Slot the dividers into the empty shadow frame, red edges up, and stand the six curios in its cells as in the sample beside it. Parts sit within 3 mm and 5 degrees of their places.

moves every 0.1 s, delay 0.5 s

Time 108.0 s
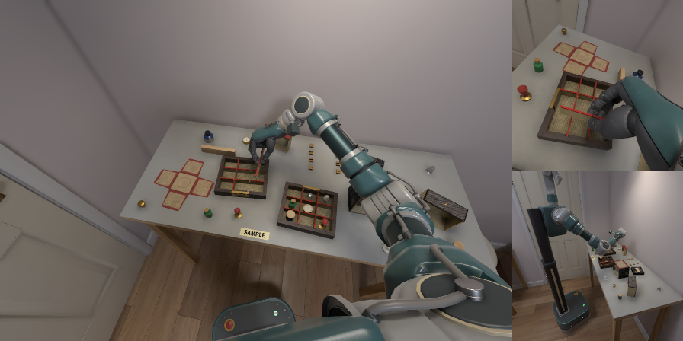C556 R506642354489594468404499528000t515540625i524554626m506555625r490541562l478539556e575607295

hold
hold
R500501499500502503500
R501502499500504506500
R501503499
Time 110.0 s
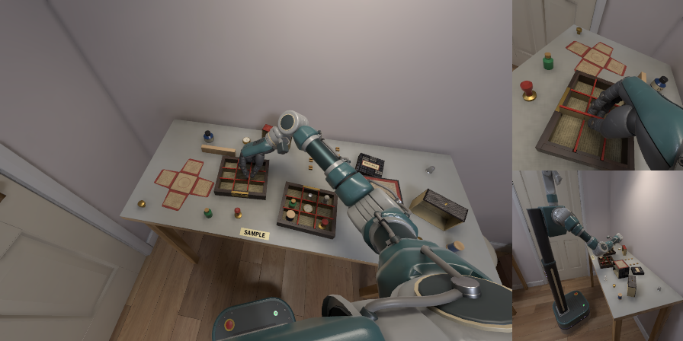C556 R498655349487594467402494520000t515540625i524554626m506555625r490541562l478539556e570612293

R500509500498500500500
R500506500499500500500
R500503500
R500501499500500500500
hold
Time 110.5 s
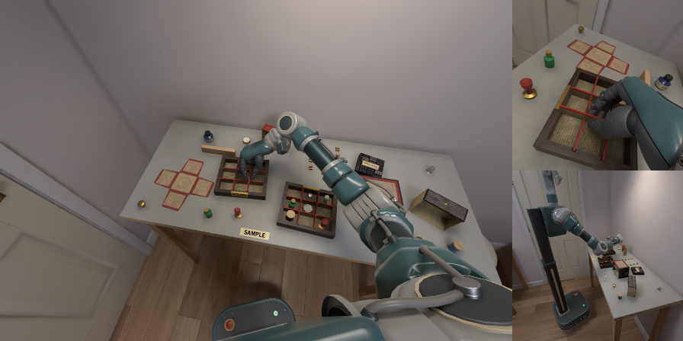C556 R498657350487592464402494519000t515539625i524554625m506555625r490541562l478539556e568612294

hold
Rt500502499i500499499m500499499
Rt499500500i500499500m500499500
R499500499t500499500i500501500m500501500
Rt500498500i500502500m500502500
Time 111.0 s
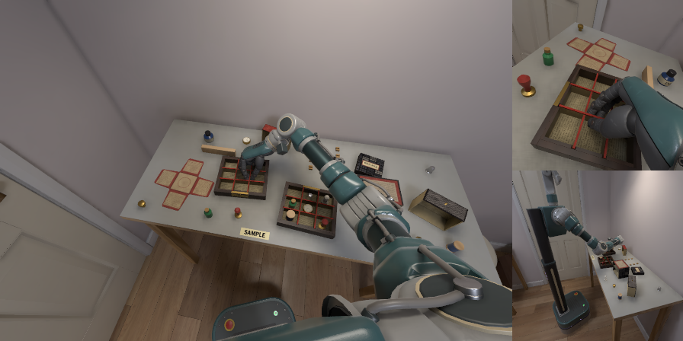C556 R498660350487592462402494520000t516540625i524554626m506555625r490541562l478539556e566612295

Rt500498500i500503500m500503500
Rt500497500i500503500m500503500
Rt500493500i500506500m500506500r500500502l500500501
Rt500494499m500504500l500500502
Rr500500502
Ri499501500r500500502l501500502
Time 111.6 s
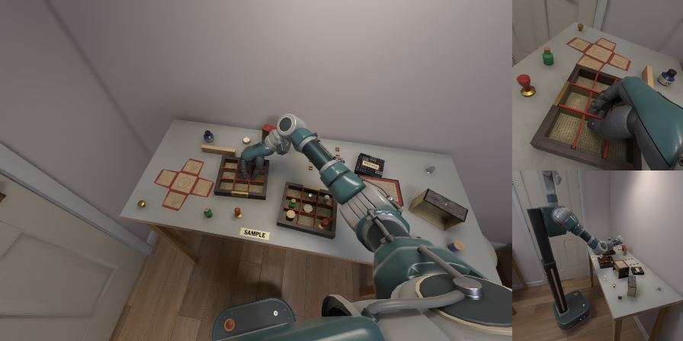C556 R498660350487592462402494520003t516538625i524556625m506557625r490541562l478539556e566612294

hold
hold
R500496499t499500500r500499501
R500490499
R499482499
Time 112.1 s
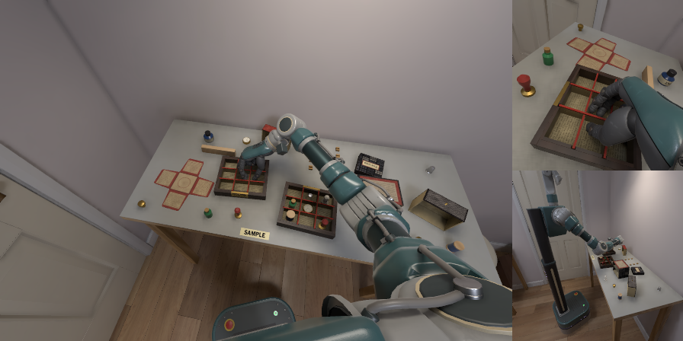C556 R498660350487592462402494520015t516532624i524562625m507562625r490541564l478539558e566612294

R499477498
R499477498
R500480499
R500487499
R499494499
hold
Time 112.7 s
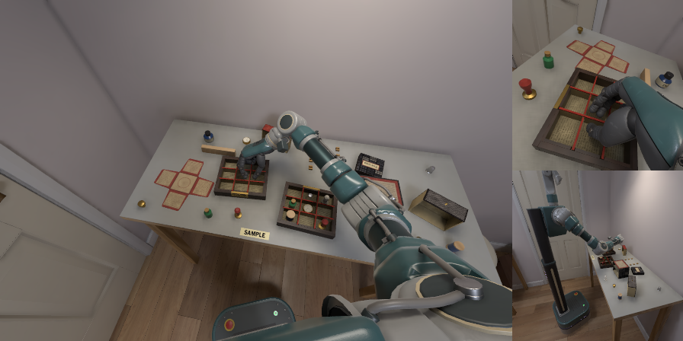C556 R498656350487592462402494520016t515531624i523562625m507562625r490540566l479539559e567611295

hold
hold
hold
hold
Rt500496501i500507502m499497498
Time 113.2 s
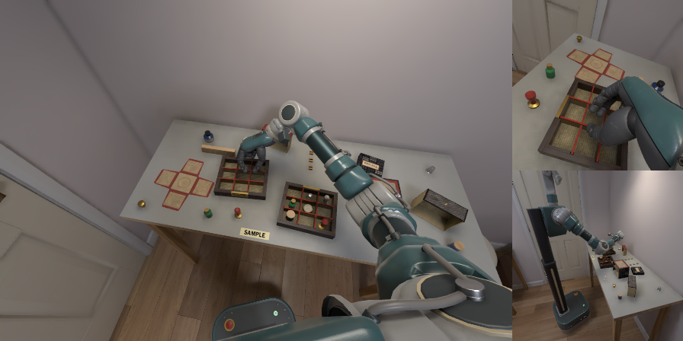C556 R499648350487592462402494520016t515531624i523562625m507562625r490540566l479539559e569610296

Rt500483503i499521503m499486485
Rt500468501i497534501m499480466
Rt501465499i494535497m500487459
Rt500472496i493524495m500497467
Rm501501482
Rt500493498m501500492
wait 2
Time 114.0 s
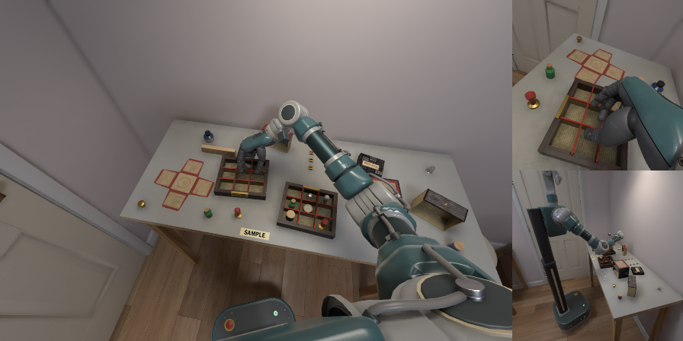C556 R498648350487592462402494520033t515516627i523581629m505548610r490540566l479539559e569610296

hold
R508494499500502500500t500503501i499497500
R518490499500505500500t500509501i499491500
R532489499500510500500t500511501i500490500
R543490499499514500500t500512500i500493499
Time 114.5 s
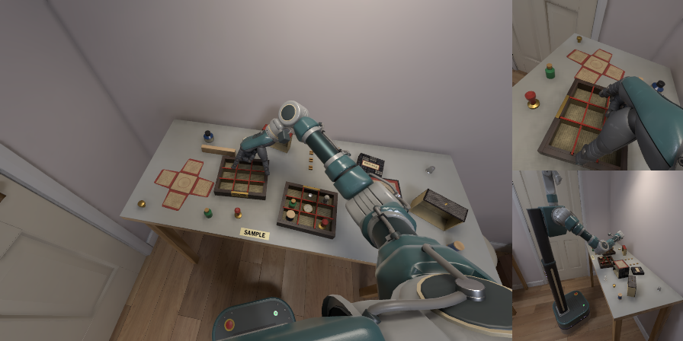C556 R498648350487592462402494520070t515488623i516602625m506544575r490540566l479539559e569610296

R549491500499517500500t500511500i500492499
R549492500499518500500t500512500i500489500e540492475
R547492500499518500500t500514500i500488500
R546492500500519500500t500512500i500488500
R543493500500519500500t500511500i500489500
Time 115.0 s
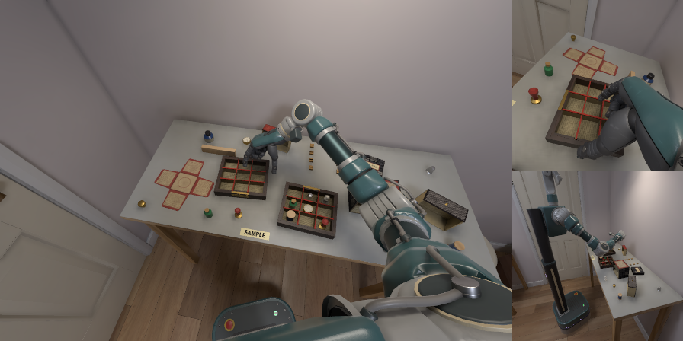C556 R508644350483591463405494530055t515497624i515591626m507544575r490540566l479539559e576610292

R541494499499518500500t500509500i500495500
R540494499499518500500t500499500i500499500
R539494499499519500500t500500499i500496500m500500498r500500499l500500499
R538494500500519500500t500501500i500498500m499500500r500501500l500500501
R537494500500518500500t500502500r500501500
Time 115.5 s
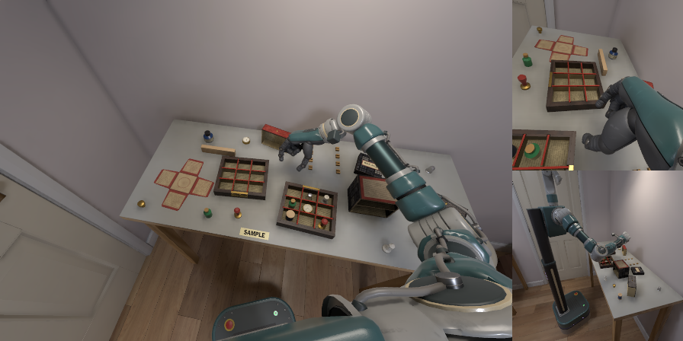C556 R534640351471591470420495560029t515515624i515576625m507544575r490540566l479539559e595606279

R536494499499518500500t500504500i500498499m500500499r500500499l500500499
R536494499499519500500t500503500i499500500m500500501r500499500l501500500
R535494499500519500500i500497500m500500499r500500499l501500499
R535495499500519499500i500501500m500500501r500500501l500500501
R535496499499518499500
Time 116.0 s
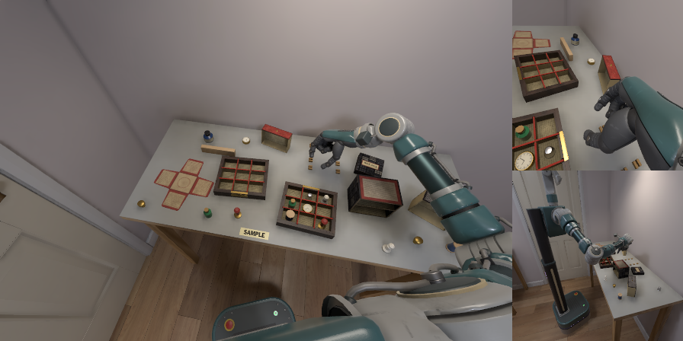C556 R555637352462591481445495584022t515520624i515570625m506544574r490540566l478539559e608600265

R534496500499518500500i500501500l500500501
R534498500500519500500
R534500499500519500500
R534501499499519500500
R535502499499519500500
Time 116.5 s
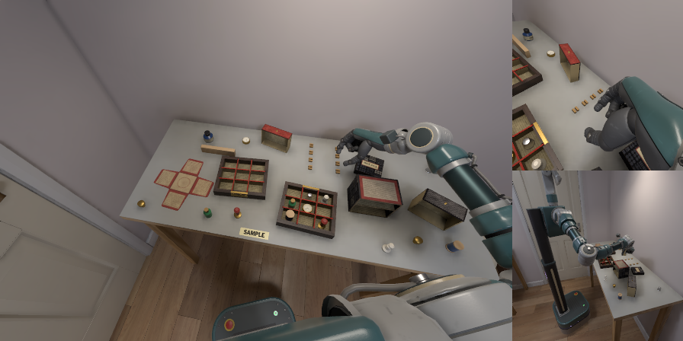C556 R574635353458590494477496597018t515523624i515569625m506543574r490540566l479539559e616593253

R535504500500518499500
R535505500500518499500
R535505500499519500500
R536506500499519500500
R537506500500519499500
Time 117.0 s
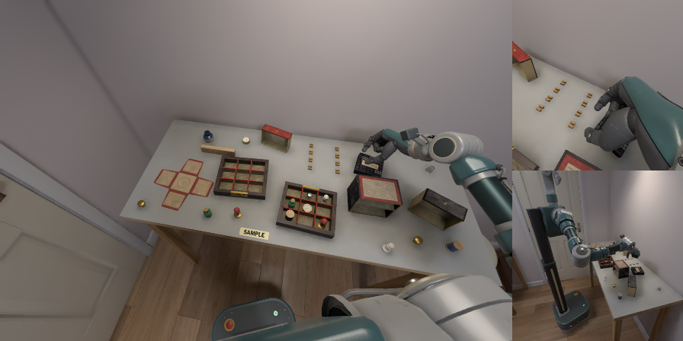C556 R593634354457590507512498599019t515523624i515570625m506543574r490540566l479539560e618592244

R538506500500519499500
R539506500500519500500
R540506500499519500500
R542506500499519499500
R543507501499519499500
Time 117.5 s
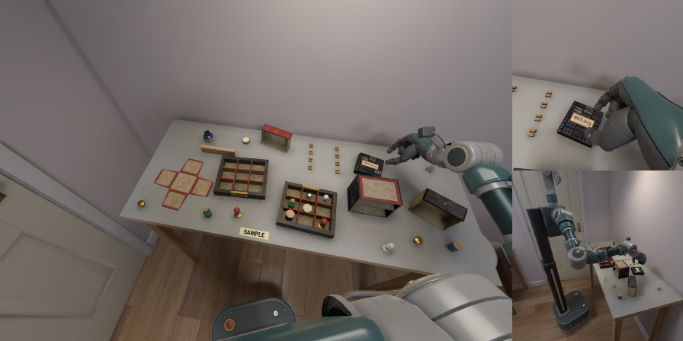C556 R613638354462590520545499589018t515523624i515570625m506543574r490540566l479539560e616594240

R546508501500519500500e499501513
R548508501500519500500
R548507500500517499500
R543507501500515499500
R530509502500511499500
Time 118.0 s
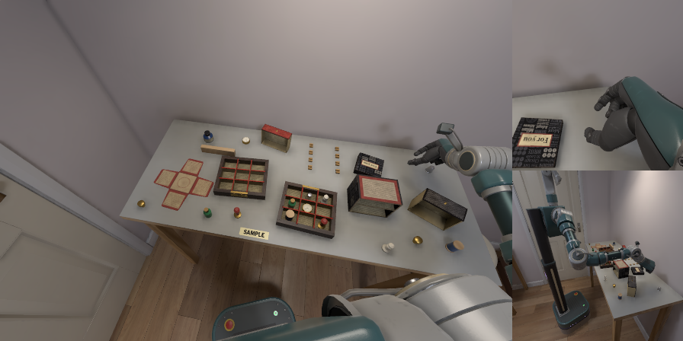C556 R636641355471591531573500569018t515523624i515570625m506543574r490540566l479539560e614597241

R517510502500506499500
R507507501
R501502500500501500500
hold
hold
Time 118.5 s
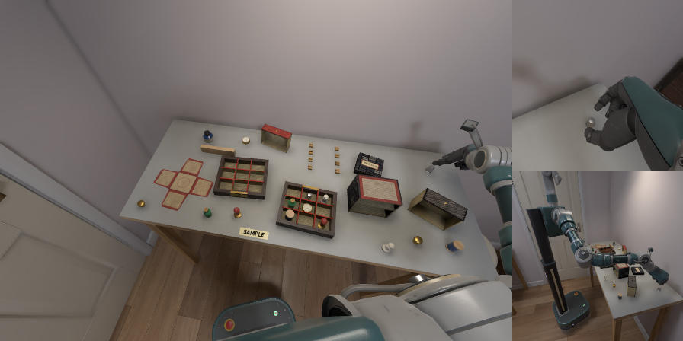C556 R660646356481591538590500543018t515523624i515570625m506543574r490540566l479539560e613597249

hold
hold
R499501496t500502500i500498500
R498504495500500499500t500503500i500497500m500500498r500500498l500500498
R497507496t500501500i500499500m500501500r500500499l501500500
R497510499t500503499i500497499m500500498r500500498l500500499
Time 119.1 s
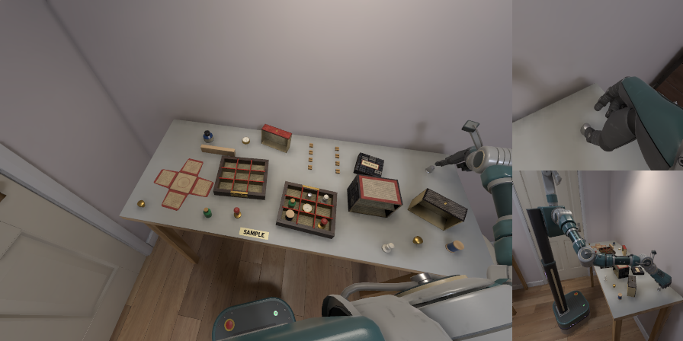C556 R663649357483591538592500540018t515523624i515570625m506543574r490540566l479539560e612598253

R498514502t500499500i499500500m500500501r500500501l500500501
R498515504
R497514504
R497511503
R498508502
R499505501
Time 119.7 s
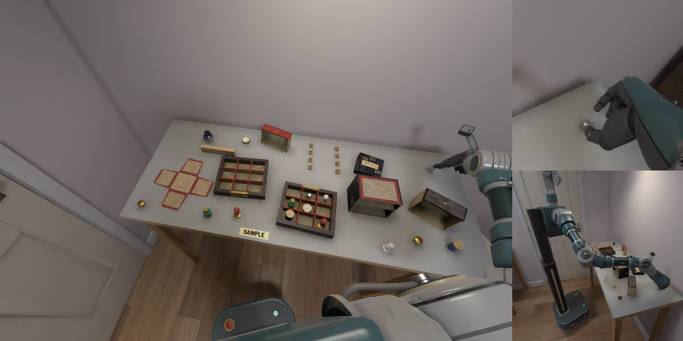C556 R663652356484591538592500540015t515526624i515568625m506544573r490540565l479539559e612599253

hold
hold
hold
hold
hold
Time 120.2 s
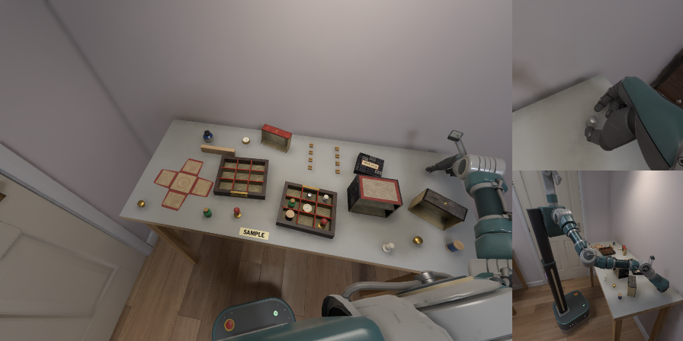C556 R662660358484591538592500540016t515525624i515569625m506543574r490540566l478539560e609602257

R498498498
hold
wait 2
Rt500504500i501494500
hold
Rt500504500
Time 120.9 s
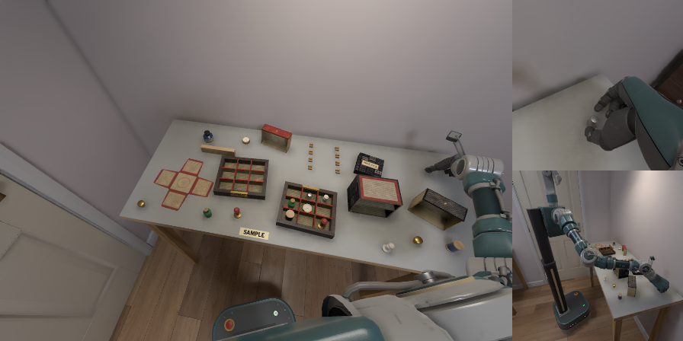C556 R662660358484591538592500540016t515525624i515569625m506543574r490540566l478539560e609602257

Rt499504500i500495500
Ri500495500
Rt500503500i500495500
Rt500504500i500496500
Rt501503499i501496498m500500499r500500499l501500499
R499494498i501496498m500500498r500500498l501500498
R498483498m500500497r500500497
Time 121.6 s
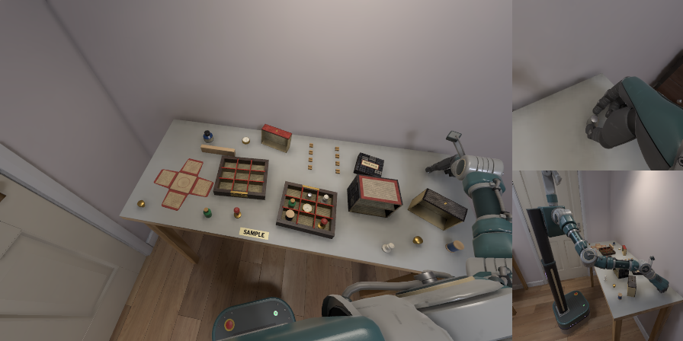C556 R662660358484591538592500540009t515529624i516563626m506544574r490540566l478539560e609602257

R490475498500498500500t500503499i500498499m500500497l500500498
R475474496500495500500r500501498l500501498e508493483
R460478495500491500500
R451482494500488500500
R447487493500486500500
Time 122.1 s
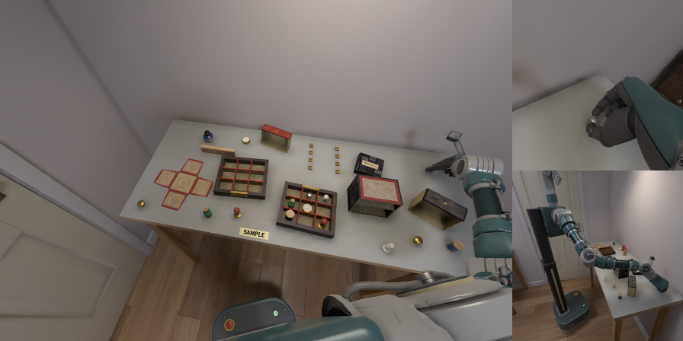C556 R662660358484591538592500540006t515530624i516559625m506544573r490540565l479539559e609602257

R445489493500485500500
R445489494500483501500
R446489494499482501500e505494489
R447489494499482501500e506492491
R447489494500481501500e506492494
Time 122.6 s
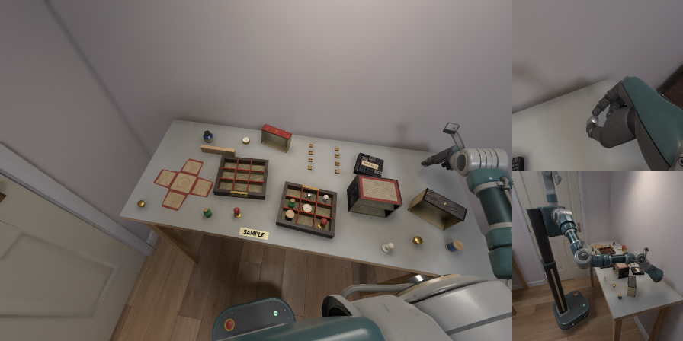C556 R648648357480591536586499550006t515530624i516559625m506544570r490541562l479540556e612600247

R447489494500481501500e505492496
R448489494500481500500e506491500
R449489495500481500500e506490503
R450490495500480501500
R451492495500480501500
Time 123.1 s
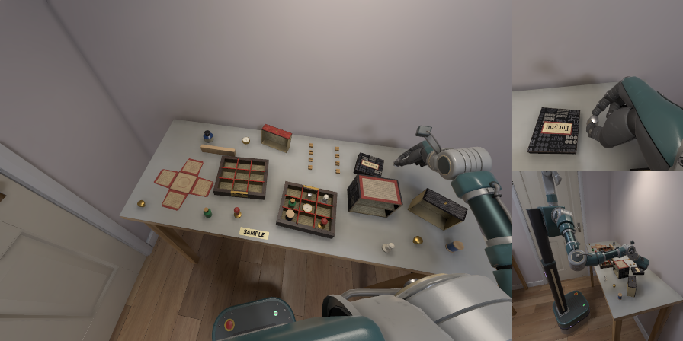C556 R620642354470591528568500574006t515530624i516559625m506544570r490541562l479540556e613599239

R452495495500481500500
R453498495500481500500
R452500495500481501500
R452502495500481501500
R452503494500481500500
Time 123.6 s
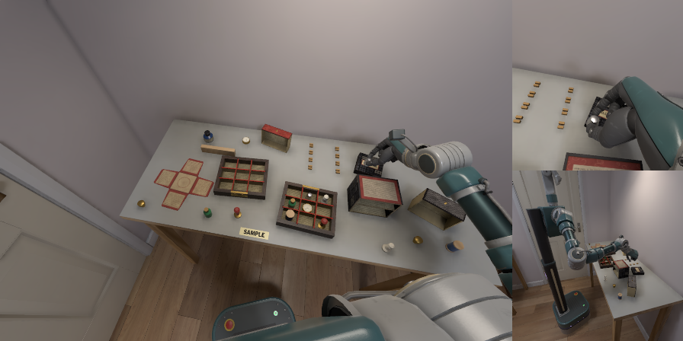C556 R592637351462591516538500592006t515530624i516559625m506544570r490541562l479540556e616595239

R451504494500482500500
R450504495500482500500
R449504495500481501500
R448504495500481501500
R447504494500482500500
